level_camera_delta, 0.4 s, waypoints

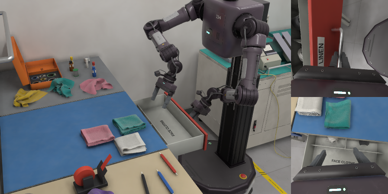R 66 883 1465, -39 88 -27, -57 0 82, 90. L 253 1062 1563, -61 79 -9, 73 61 31, 12. Base. Camera 1744, 0 50 86, 100 1 0

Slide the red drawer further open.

R499501500500500500500 L460500481495500508488 B500500500
